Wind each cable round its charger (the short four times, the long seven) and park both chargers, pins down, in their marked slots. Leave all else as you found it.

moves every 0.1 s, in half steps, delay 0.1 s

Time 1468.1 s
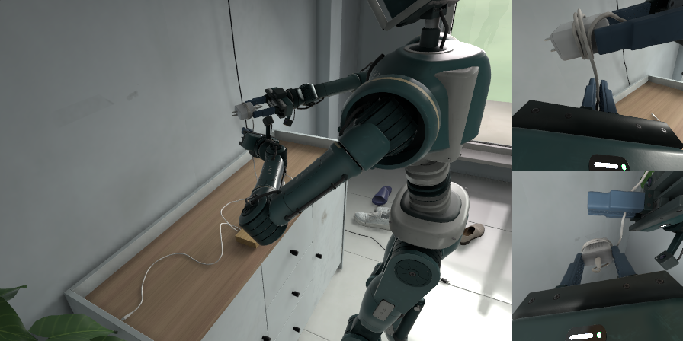C530 R487602529410500456542529414050e606600581 L483624531457500590581544538008e495621407

L509504514504500492500
L504502508502500494500
hold
hold
L500500500
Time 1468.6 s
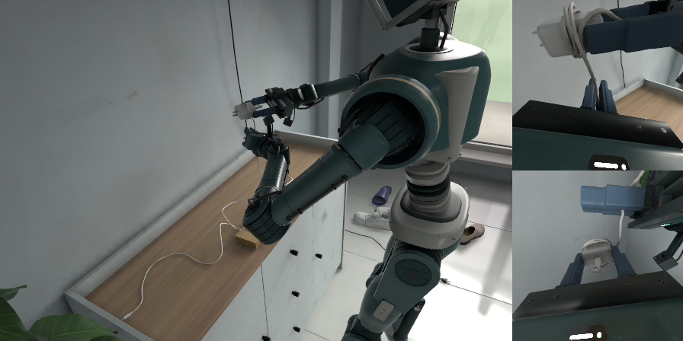C530 R487602529410500456542529414050e606600581 L484625534457500590584537540008e497622409

hold
hold
hold
hold
hold
R500500500473498487500 L498500500
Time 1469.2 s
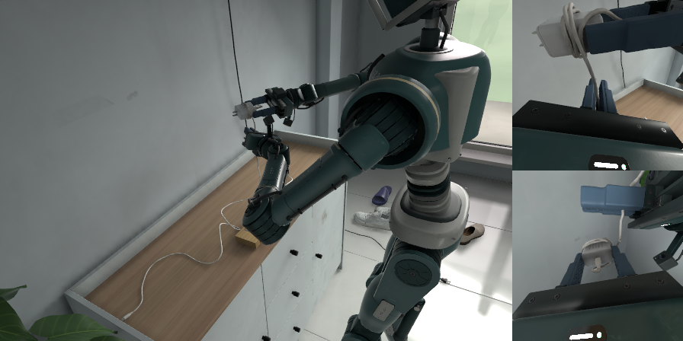C530 R487602529410500456542529414050e606600581 L484625534457500590584537540008e497622409

R500500500446498473500 L496500500500500502500
R500498500424498462500 L492498500498500506500
R500498500407500455500 L490496501496500508500
R500500500401500450500 L486494503495500510500
R500500500401498450500 L486492505495500512500
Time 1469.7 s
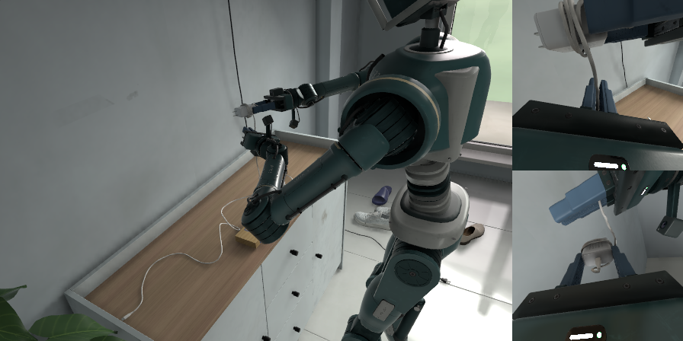C530 R487602529410500455541459418050e605599582 L482624534457500590582542539008e495621410

R500498500399500450500e496480506 L486494505495500512500
R500498500401500450500e494482504 L488496503494500508500
R502500500393500444500
R500500500395500446500 L498498500500500502500
R500498498399500450500 L500500500
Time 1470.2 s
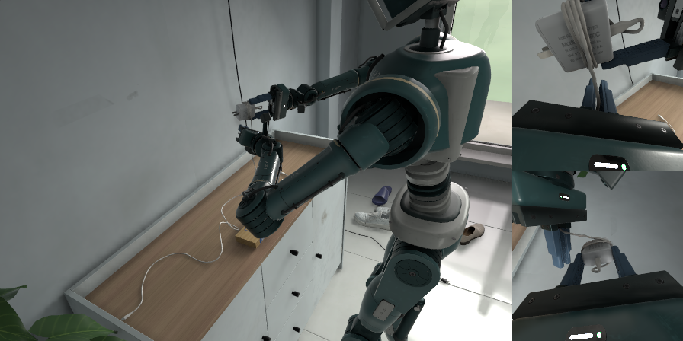C530 R487602529411500455509402483050e605595583 L479623535457500590579549537008e493618410

R500498500399500450500
R500500500399502450500
R500500500401504450500e496494500
R500500500411506455500e496486502
R500498502422508460500e494474504
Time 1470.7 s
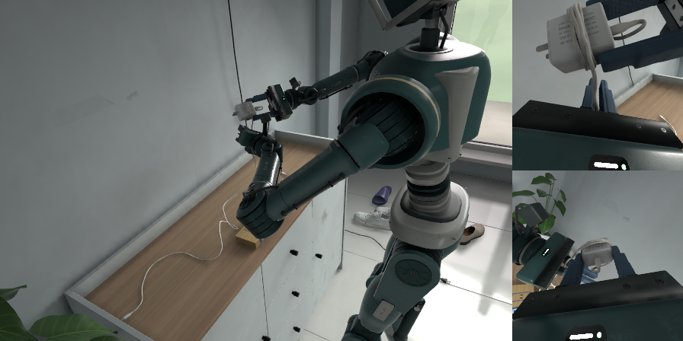C530 R487602529410500456467435569050e603590584 L479623535457500590578550537008e494619410

R500500502424510462500
R500500500414508459500
R500498500401504456500
R500498500397498456500
R500500500397496456500
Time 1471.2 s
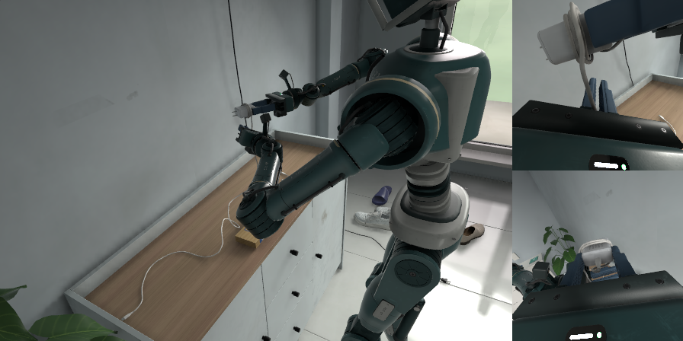C530 R487602529408502461462521590050e603590584 L479623535457500590578550537008e494619410

R500500500397494456500
R500498498397494456500
R500498498397496454500
R500498500397498452500
R500498500401498450500 L500500500502500498500
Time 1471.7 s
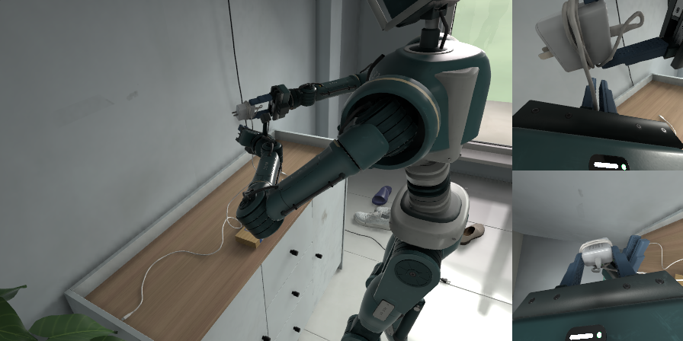C530 R487602529410500455487596526050e606602581 L479623535457500590579550537008e494619410

R500500500401500450500 L500500500502500494500
R500500500399500448500 L500500500502500494500
R502500500399500448500 L500498500504500496500
R500498500399500450500 L502500500504500496500
R500500500399500450500 L502500500502500496500
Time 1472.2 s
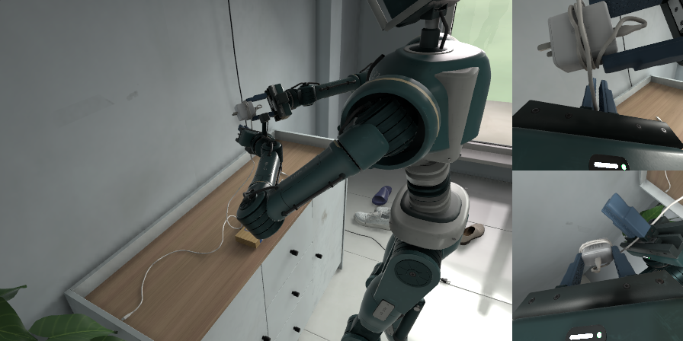C530 R487602529411499455531572438050e606601581 L479623535457500590580546538008e494619410

R500500500401498450500
R500500500401498450500 L500500500
R500500500401500450500
R500498500401500450500
R502498500399500448500
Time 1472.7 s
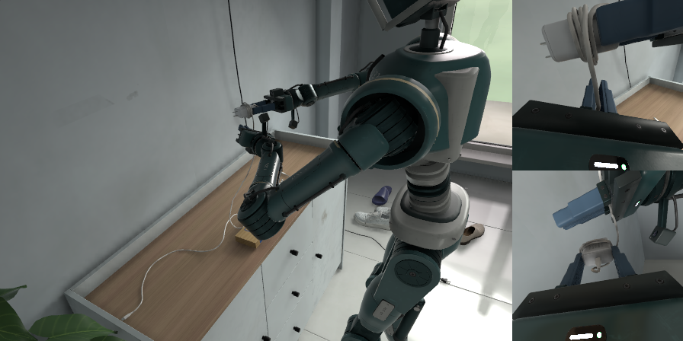C530 R486602529411499455543474414050e605600582 L480623535457500590581544538008e494620410

R500500500399500448500
R500500500401500450500
R500498500399500450500 L500500500500500498500
R500498500399500450500
R500500498401500450500 L502500500502500498500
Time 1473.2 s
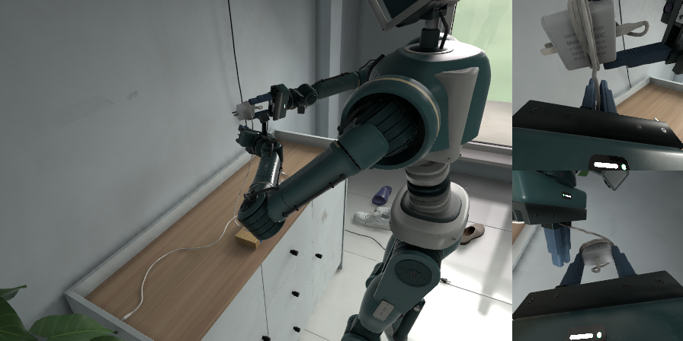C530 R487602529411500455510403480050e605598582 L480623535457500590581544538008e494620410

R500500500401500450500
R500498500399500450500 L502500502502500498500
R500498502399500450500 L502500502502500498500
R500500500407502453500 L502500500502500498500
R500500500428502462500e496492500
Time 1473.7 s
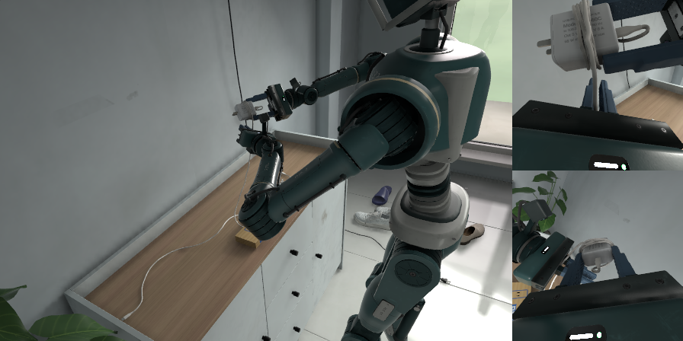C530 R487602529411499455467433566050e604591584 L480623535457500590582541539008e495620410

R502500500450502475500 L500498500500500498500
R500498500477502489500
R500502500494500498500
hold
R500498500 L500500500
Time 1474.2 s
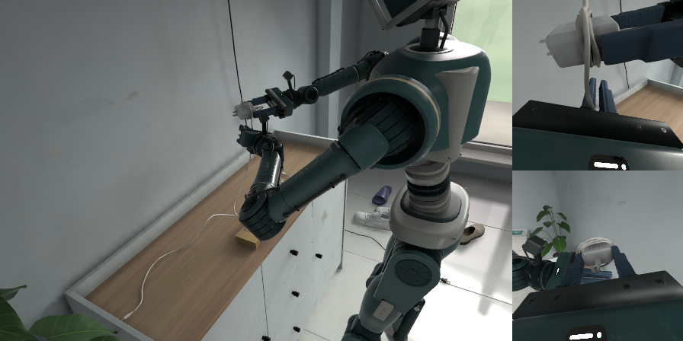C530 R487602529410500456458471586050e604591584 L480623535457500590583540539008e495620410

hold
R500498500500500500500
hold
hold
hold
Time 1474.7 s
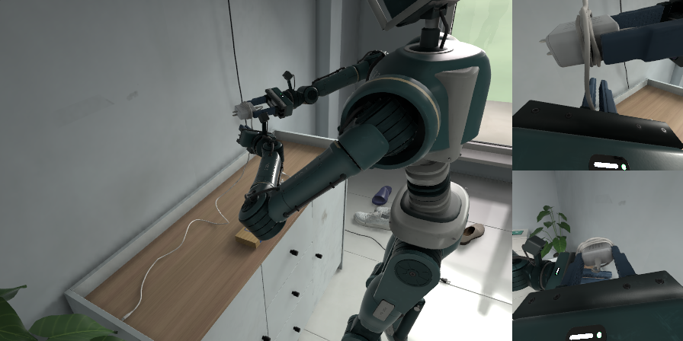C530 R487602529410500456458471586050e604591584 L480623535457500590583540539008e495620410

hold
hold
hold
hold
hold
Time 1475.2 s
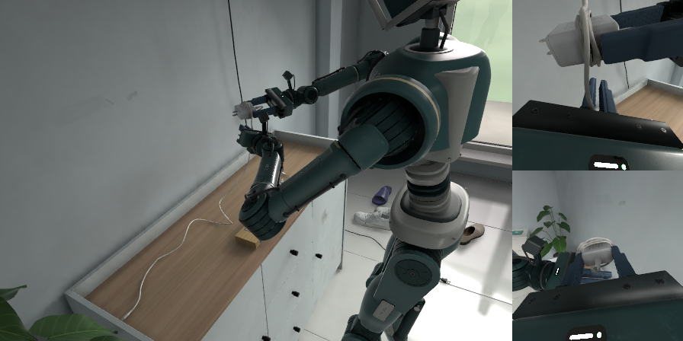C530 R486602529410500456458471586050e604591584 L480623535457500590583540539008e495620410

hold
hold
hold
hold
hold
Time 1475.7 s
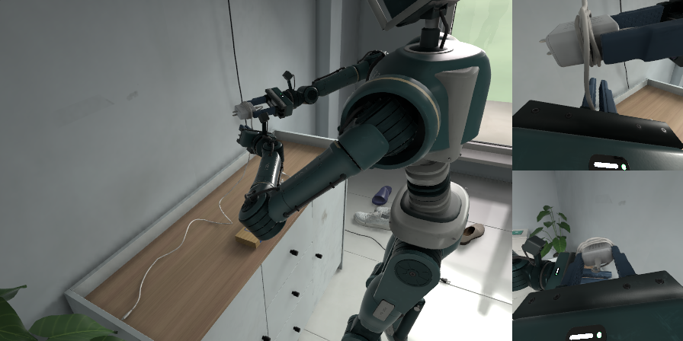C530 R487602529410500456458471586050e604591584 L480623535457500590583540539008e495620410

hold
hold
hold
hold
hold
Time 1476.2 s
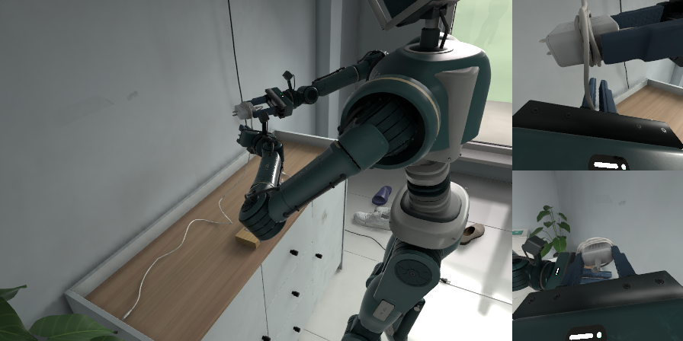C530 R487602529410500456458471586050e604591584 L480623535457500590583540539008e495620410

hold
hold
hold
hold
hold
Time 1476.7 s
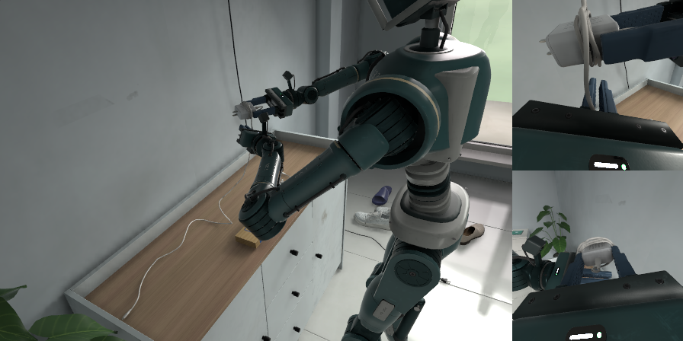C530 R487602529410500456458471586050e604591584 L480623535457500590583540539008e495620410

hold
hold
hold
hold
hold
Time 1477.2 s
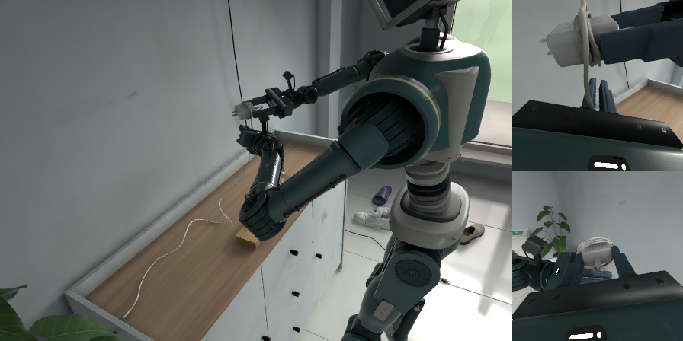C530 R487602529410500456458471586050e604591584 L480623535457500590583540539008e495620410

hold
hold
hold
hold
hold
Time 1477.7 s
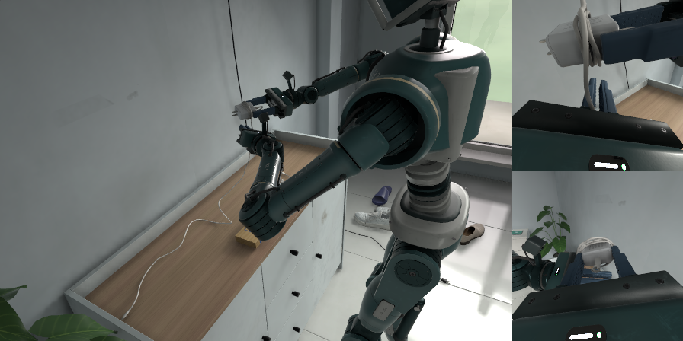C530 R487602529410500456458471586050e604591584 L480623535457500590583540539008e495620410

L510500505
L516500507500500500522
L512500505
hold
hold
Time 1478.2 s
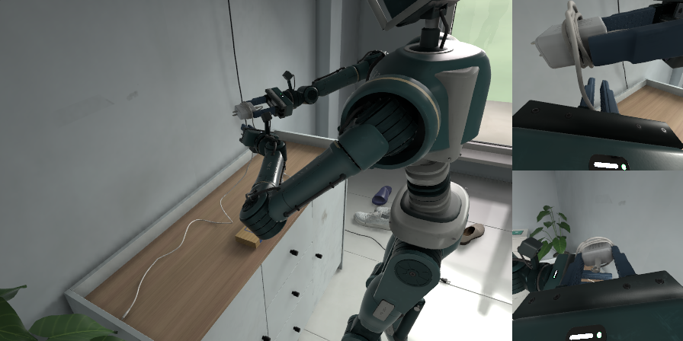C530 R487602529410500456458471586050e604591584 L482623536457500590583540539016e495621412

hold
hold
L502500496502500498514
L511498475505500490500
L523496451511500479500
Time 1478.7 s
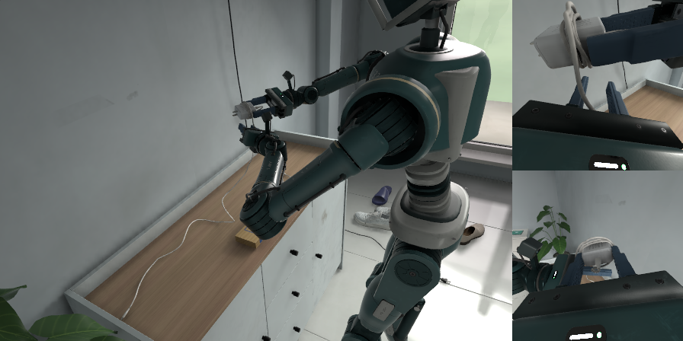C530 R487602529410500456458471586050e604591584 L483623536457500590583540539038e495621411

L534496422516500467500
L539494406522502457500
L533488412531506442500
R500500500 L520482431542508428500
L500476460550512421500
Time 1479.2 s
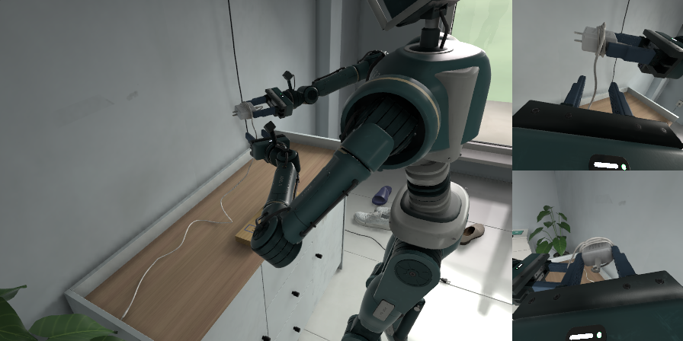C530 R487602529410500456458471586050e603591584 L492621514459498591591493541044e505626388

L483474483555516417500
R500500500 L475474491555516417500
L475476491555516419500
L473476491555514417500
L472476494553514419500
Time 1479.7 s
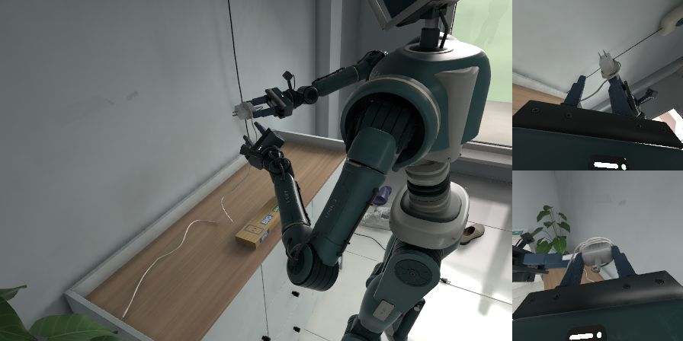C530 R487602529410500456458471586050e604591584 L488614510464483592563423510044e521638387

L470474508546512431500
L469474524535508450500
L474478532518504473500
L482486531506502492500
L491494521
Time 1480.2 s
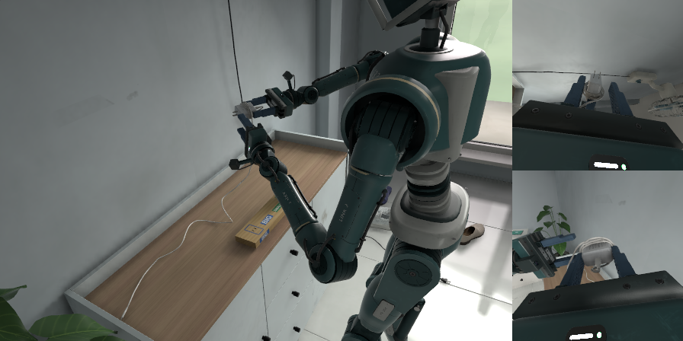C530 R487602529410500456458471586050e604591584 L480608514459471586512404474044e530645400

hold
L500500500
hold
hold
hold
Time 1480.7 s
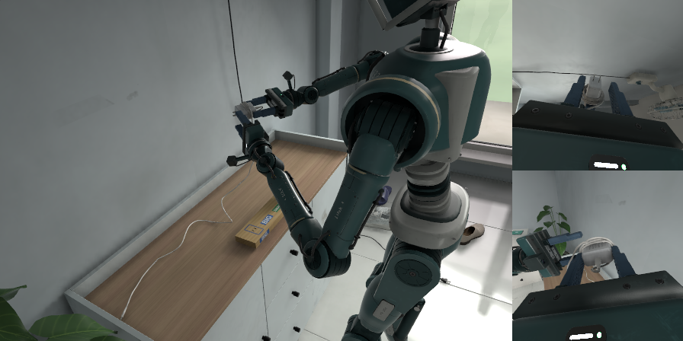C530 R487602529410500456458471586050e604591584 L479607517459471587512404473044e528645402

hold
hold
hold
hold
hold
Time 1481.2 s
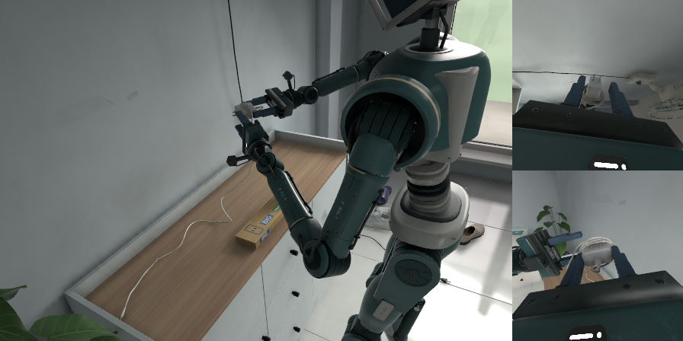C530 R487602529410500456458471586050e604591584 L479607517459471587512404473044e528645402

hold
hold
hold
hold
hold
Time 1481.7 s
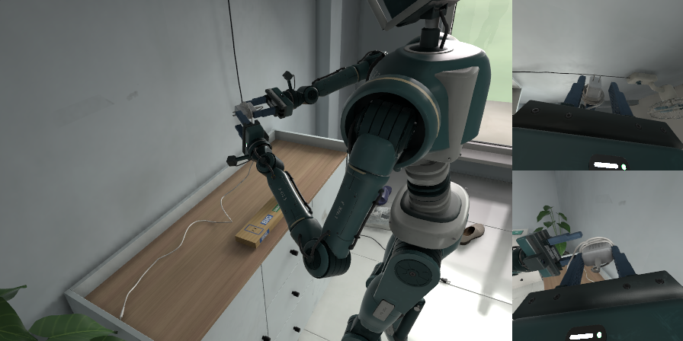C530 R487602529410500456458471586050e604591584 L479607517459471587512404473044e528645402

hold
hold
hold
hold
hold
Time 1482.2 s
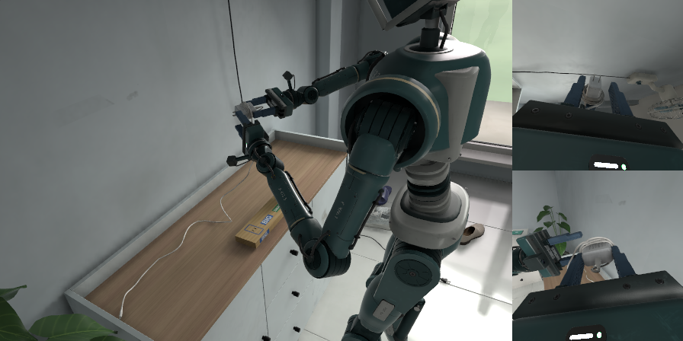C530 R487602529410500456458471586050e604591584 L479607517459471587512404473044e528645402

hold
hold
hold
hold
hold
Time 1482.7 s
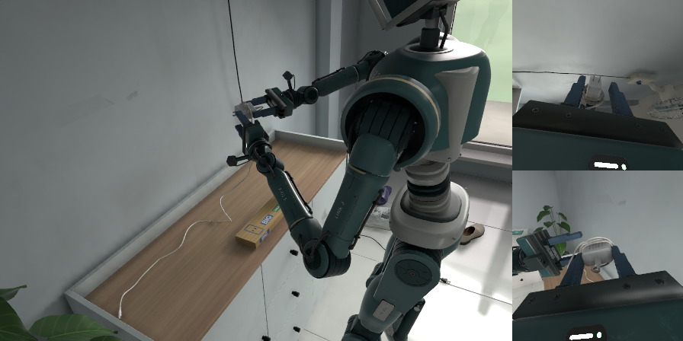C530 R487602529410500456458471586050e604591584 L479607517459471587512404473044e528645402

hold
hold
hold
hold
hold
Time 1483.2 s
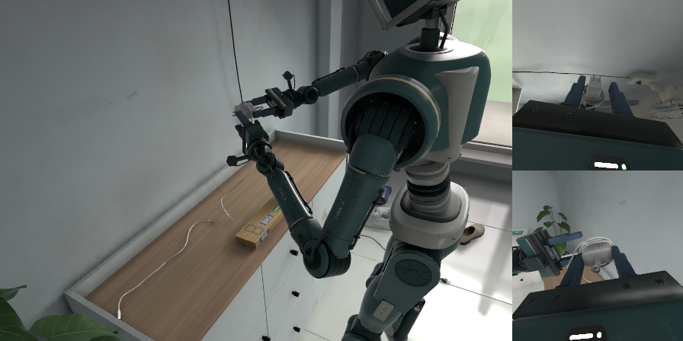C530 R487602529410500456458471586050e604591584 L479607517459471587512404473044e528645402

hold
hold
hold
hold
hold
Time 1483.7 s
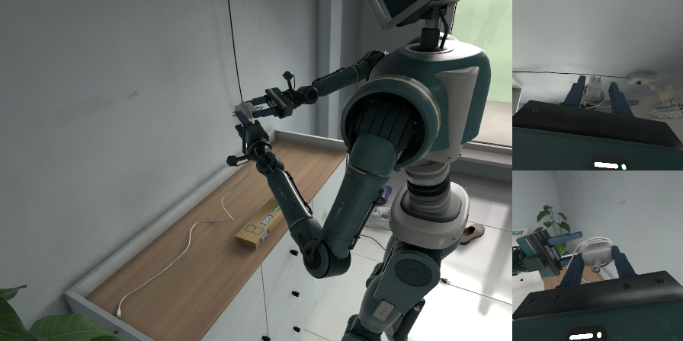C530 R487602529410500456458471586050e604591584 L479607517459471587512404473044e528645402

hold
hold
hold
hold
hold
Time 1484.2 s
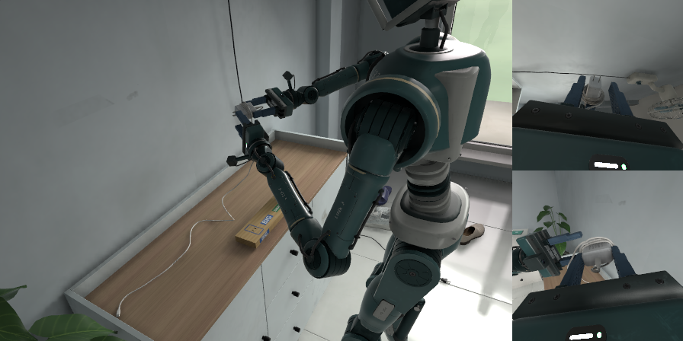C530 R487602529410500456458471586050e604591584 L479607517459471587512404473044e528645402

hold
hold
hold
L495496512500500500483
L486492527
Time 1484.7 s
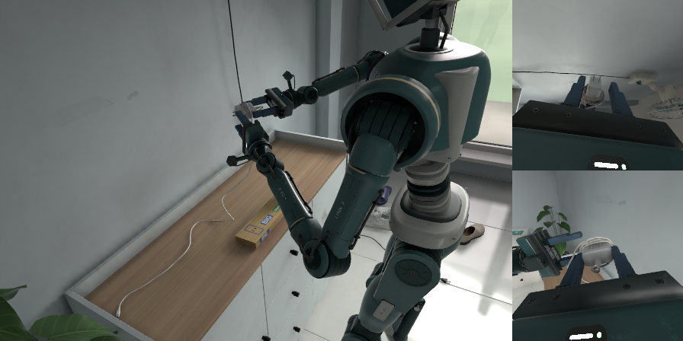C530 R487602529410500456458471586050e604591584 L479607517459471587512404473044e528645402

L478486541
L477486547
L482488539
L487492525
L495496510
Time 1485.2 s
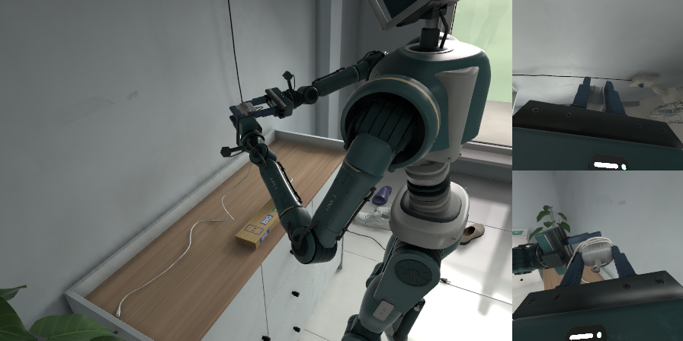C530 R487602529410500456458471586050e604591584 L474604527459471587513404473027e522643412

hold
hold
L500500500500500500473
hold
hold
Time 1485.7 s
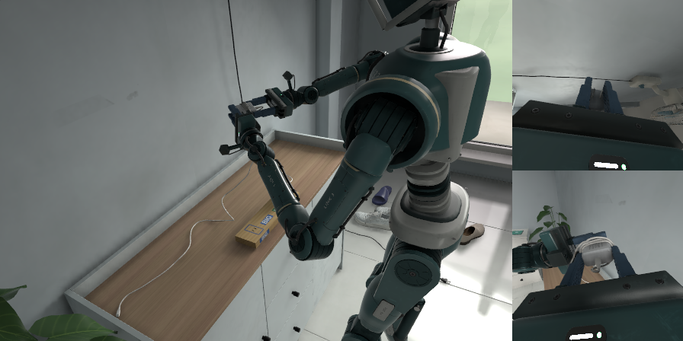C530 R487602529410500456458471586050e604591584 L473604528459471587512404473017e521643413

hold
hold
hold
R500498500500500500514
R502496498500500500528
R502498498
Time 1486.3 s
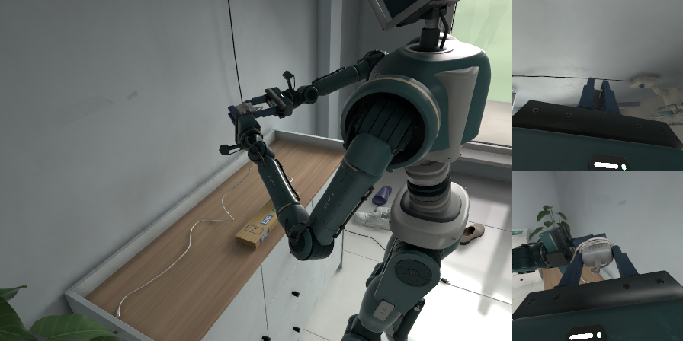C530 R486602529410500456458471586059e604591584 L473604528459471587512404474014e521643413

hold
hold
hold
L492498494
L481498491
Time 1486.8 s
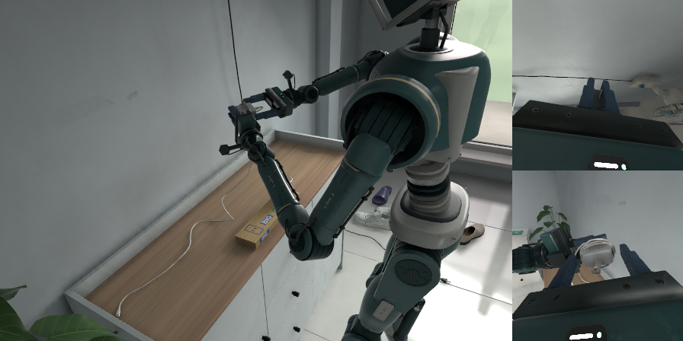C530 R487602529410500456458471586078e604591584 L473604528459471587512404474014e521643413

L475498489
L477498489
L488498493
Re504518496
Re506528494 L500500500
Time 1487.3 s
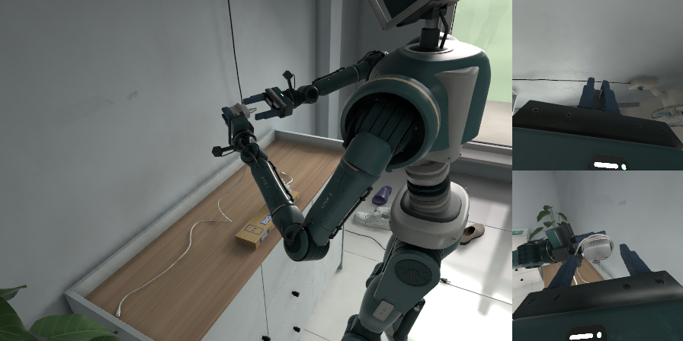C530 R487602529410500456458471586078e604592584 L468603526459471587513404474014e518641411

R500500500508500506500e508530494 L494500498
R500498500523500513500e506530492 L484500493
R500500496531500514500e509556481 L483500491
R500500498531502514500
R500500502531506512500
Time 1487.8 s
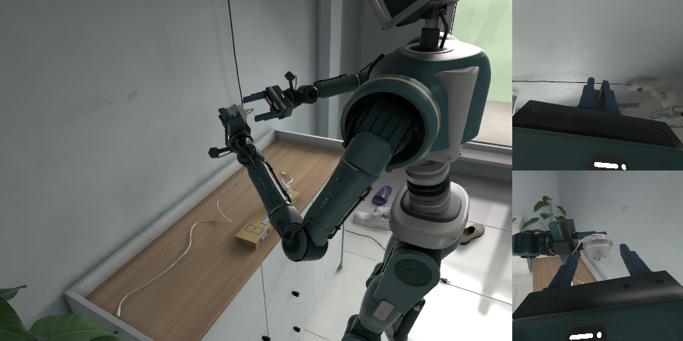C530 R487602528410500456461454580078e606601581 L466604524459471587512404474014e517640410

R500498504531506512500
R500500504531506512500
R498498500535504516500
R498500500562502527500
R500500500590498539500
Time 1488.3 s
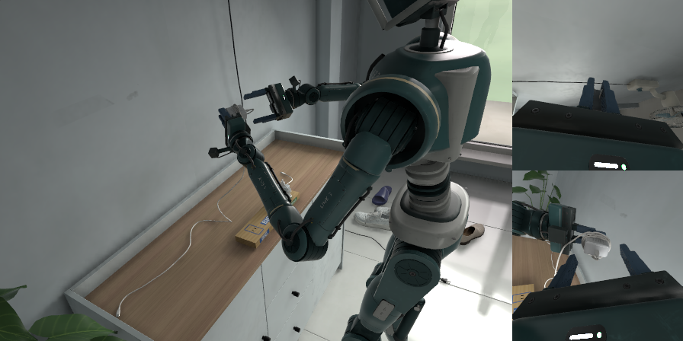C530 R487602529408502461473425561078e607612576 L466604524459471587512404474014e517640410

R502500500603496546500
R502500500603494548500
R500502500603492550500
R500500500601490550500
R502500498603492550500
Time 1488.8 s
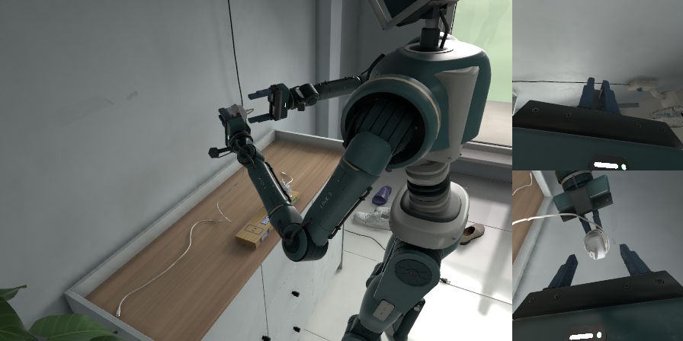C530 R487602529409500458514406470078e606603580 L466604524459471587512404474014e517640410

R502500500603496552500
R500502500601498552500
R500500500603500552500
R500498498603502552500
R500498500601500552500
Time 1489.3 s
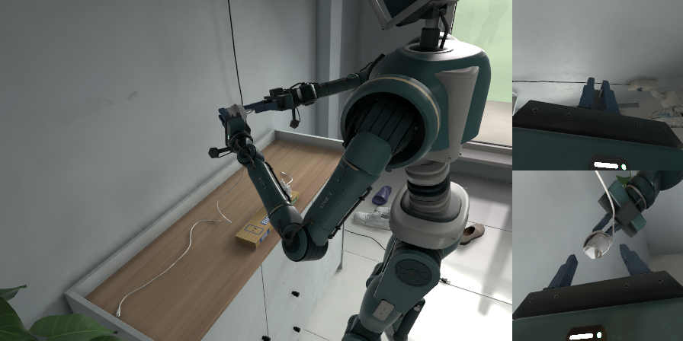C530 R487602529411499455545486412078e606600581 L466604524459471587512404474014e517640410

R500500500603500552500
R500500500601500552500
R500500498601500552500
R500500500603500552500
R500500500603502554500
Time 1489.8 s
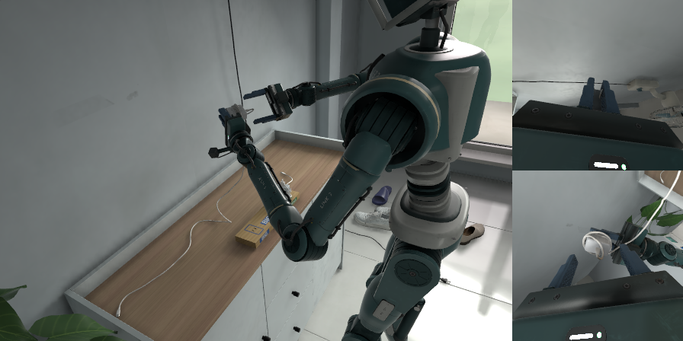C530 R487602529411499455526581447078e606601581 L466604524459471587512404474014e517640410

R500500500603500554500
R500500500601500552500
R500500500603502552500
R500500500601502552500
R500498500603500552500e504522492
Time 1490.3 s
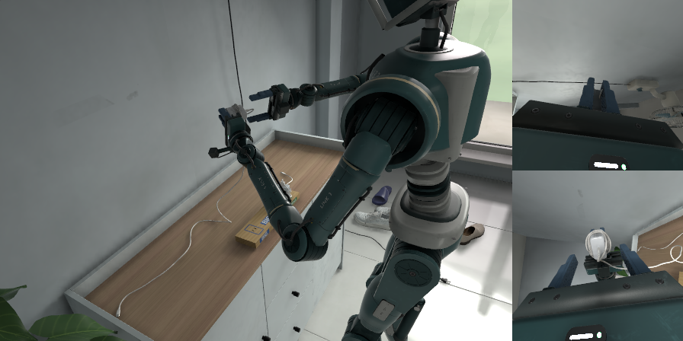C530 R487602529411499455479589541078e606603580 L466604524459471587512404474014e517640410

R500500500601500552500e503530488
R500500500603500554500e503536484
R500500500605500554500e503536482
R500500500603502552500
R500500500599504546500e502508496
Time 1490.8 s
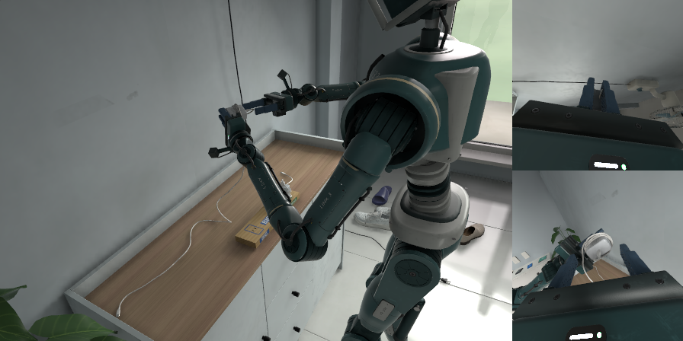C530 R487602529411499455455490589078e607611577 L466604524459471587512404474014e517640410

R500500500595508543500e502514492
R500500502597508543500
R500500500601506542500
R500498500607502546500
R500500500605498546500
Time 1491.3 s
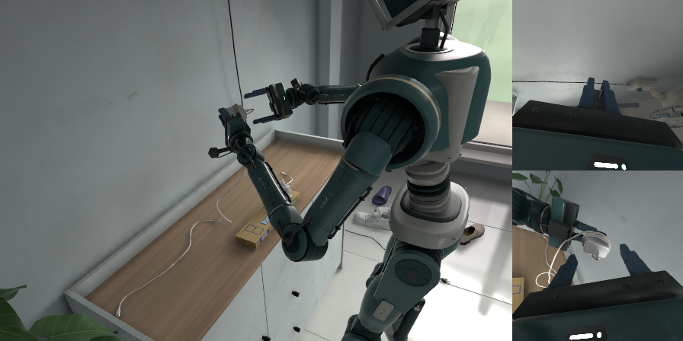C530 R487602529408502461478415548078e607613576 L466604524459471587512404474014e517640410

R500500500605494548500
R500500500603490550500
R500502500603490552500
R502502500603492552500
R502500500601496550500
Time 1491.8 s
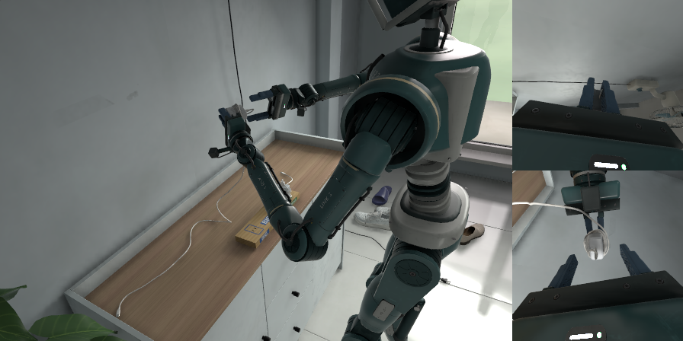C530 R487602529410499456523414454078e606601581 L466604524459471587512404474014e517640410

R500500500601500552484 L500498500
R500500500603500552500
R500500500603502550500
R500500500585502543500
R500500498562502531500
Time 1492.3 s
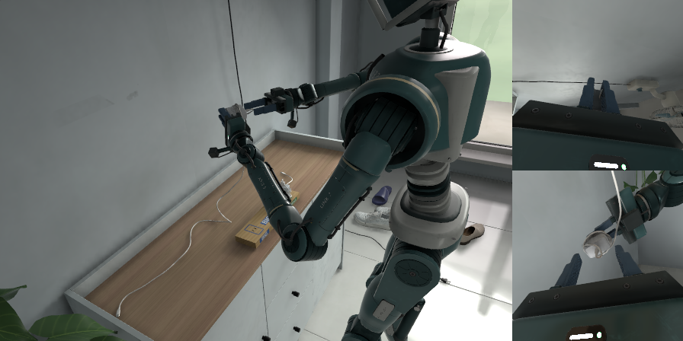C530 R487602529410500456544505410062e606600581 L466603524459471587512404474014e517640410

R500500500535502516500
R500498500514500507500
hold
hold
R500502500498500498494
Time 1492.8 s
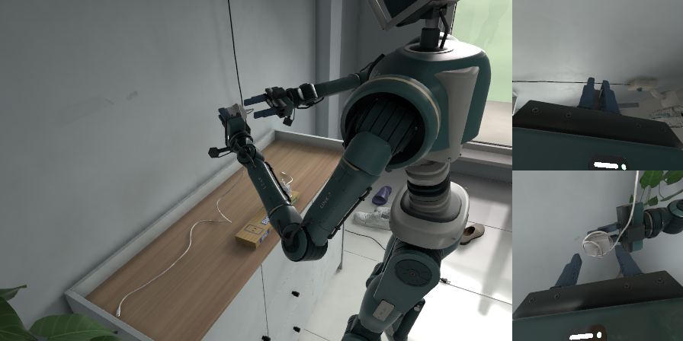C530 R487602529410500456542530414062e606600581 L466603524459471587512404474014e517640410

L502500502
L508500504
L510500503
L510500503
R500502500 L510500503
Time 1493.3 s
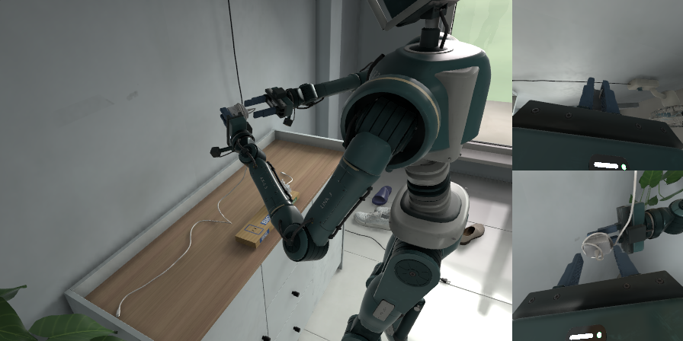C530 R487602529410500456542529414056e606600581 L467603525459471587513404474014e518641411

L512500505
L512500505
L510498503
L510498503
L510500505
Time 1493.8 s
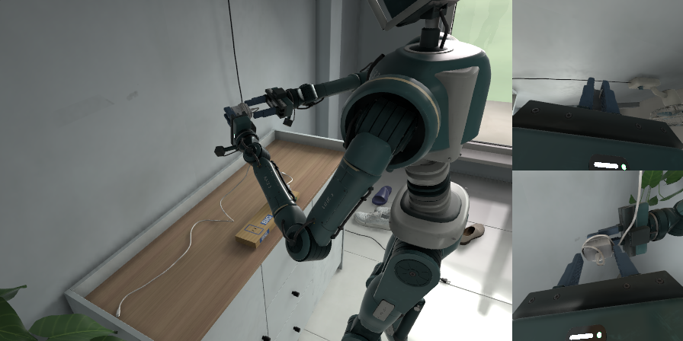C530 R487602529410500456542529414056e606600581 L471603526459471587512404474014e520642412

L510500505
L510500505
L510500505
L510500505
L508500504
